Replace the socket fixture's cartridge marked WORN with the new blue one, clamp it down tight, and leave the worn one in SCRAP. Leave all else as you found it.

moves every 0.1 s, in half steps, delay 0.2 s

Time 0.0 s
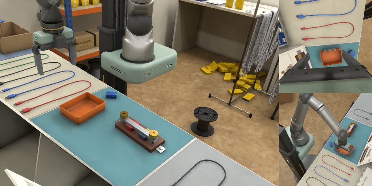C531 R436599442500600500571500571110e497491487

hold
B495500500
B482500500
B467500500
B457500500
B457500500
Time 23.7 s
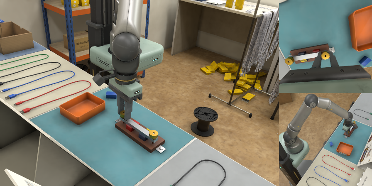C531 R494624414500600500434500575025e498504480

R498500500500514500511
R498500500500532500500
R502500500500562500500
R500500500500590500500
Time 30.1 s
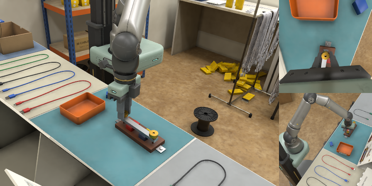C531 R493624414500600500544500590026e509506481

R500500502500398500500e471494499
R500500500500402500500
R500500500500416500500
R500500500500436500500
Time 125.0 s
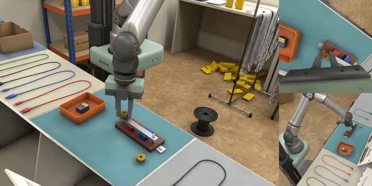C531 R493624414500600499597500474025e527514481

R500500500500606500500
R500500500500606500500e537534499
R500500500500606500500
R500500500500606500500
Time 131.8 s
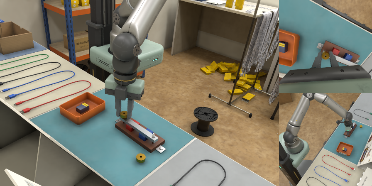C531 R493624414500600499593499464025e528515481

R500502500500606500500
R500502500500606500500
R500502500500608500500e536538496
R500502500500608500500
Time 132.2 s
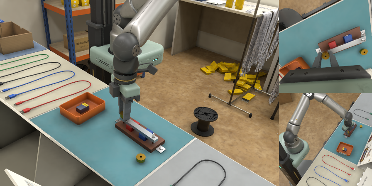C531 R494624414500600499536499407025e536521480

R500502500500606500500
R500502500500606500500e528538496
R500502500500606500500
R500502502500606500500
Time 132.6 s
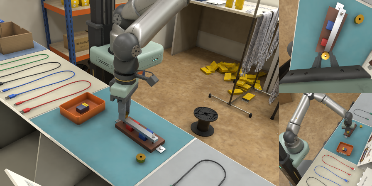C531 R494624414500600500456499410025e544529480

R500502502500608500500e522536495
R500502502500608500500
R500502502500606500500e519536496
R500502502500602500500
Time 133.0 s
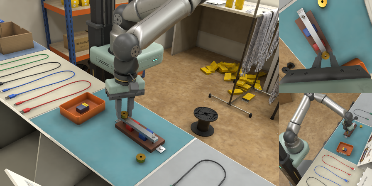C531 R493624413499600500404499472025e549537479

R500502502500586498500
R500502502500566498500e509520498
R500502502500538500500
hold
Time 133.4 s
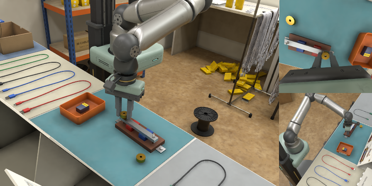C531 R493624414500600500409500542025e552543479

hold
R500502502500500500515
hold
hold
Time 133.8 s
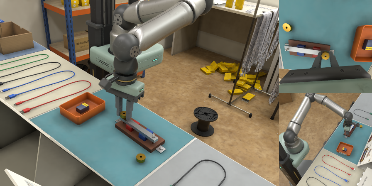C531 R493624414500600500414500552025e553545478

R500500500
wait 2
R500480498500490500500
R502462492500476500504
R510466476500446500500
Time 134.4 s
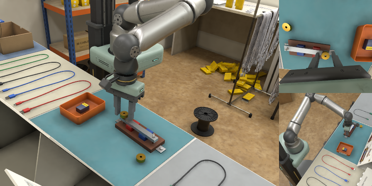C531 R494624414500600500414500551040e553545479

R517478455502416500500e477482486
R522488446502402500500e474490479
R524496444500400500500e473492477
R522500444499400498500e471494476
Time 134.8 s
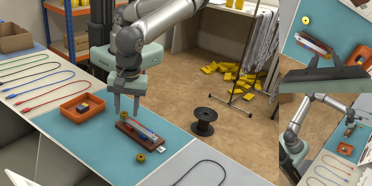C531 R496617406499600501400499504044e550540478

R522500442500400498500e469498474
R522500442500402500500e469500474
R522500444498402500500e467500474
R522502444498400500500e466506471
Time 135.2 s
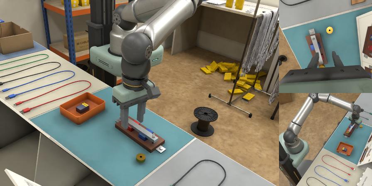C531 R501617394499600501426500432044e543539472

R522508444498400500500e467514467
R521522449500400500500e469520468
R516532459500404500500e472522471
R511532474499424498500e482516481
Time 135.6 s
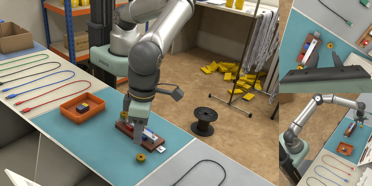C531 R506618381499600500495500400044e536541466

R504526491499448498500
R500518498500472500500
R500508498500488500500
hold
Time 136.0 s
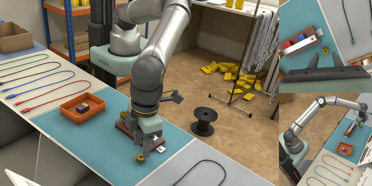C531 R507625376500600500545500410044e531544461

hold
hold
R500512500
R500524500
R500530500
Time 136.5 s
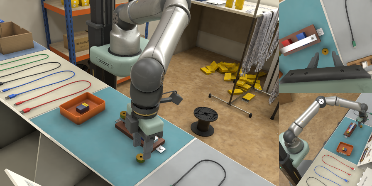C531 R507626376500600500547500412044e531545461

R500530500
R500526500
R500518500
R500508500
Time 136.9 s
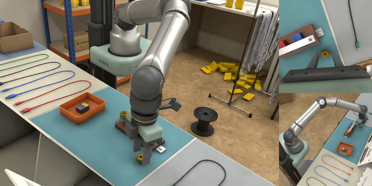C531 R507632376500600500547500412044e531547460

hold
hold
R500500500500500500460
R500500500500500500460
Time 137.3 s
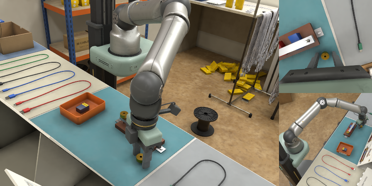C531 R507634376500600500547500412044e531548459

R500500500500500500460
R500498500500500500490
R500496500500498500490
R500488500500486500490
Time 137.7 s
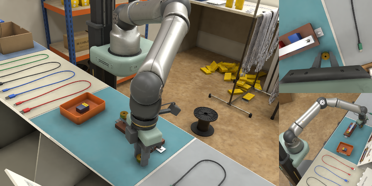C531 R508634376500600500547500412026e531548459

R500478500500470500500
R500474500500444500500
R500474500500420502500e489478503
R500472500500410500500e488478505
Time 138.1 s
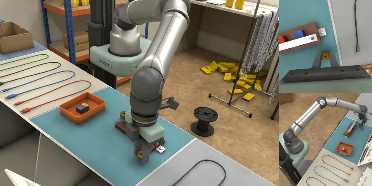C531 R508631376500600500562500422026e530546460

R501474502500408500500
R501474502500408500500
R503474505500410500500
R504476509500410500500
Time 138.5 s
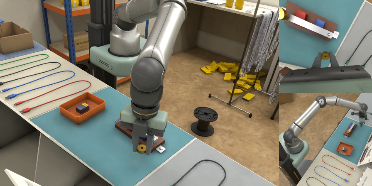C531 R508625376500600499598500479026e527541461

R507478512500408500500e491472510
R509480515500408500500
R508484516500408500500
R510488519500408500500
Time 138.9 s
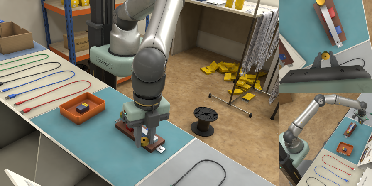C531 R509620379501600500588500548026e524534463

R511492521500410500500
R513496522500410500500e492474515
R513498524500408502500e492476515
R513500522500408502500e488476514
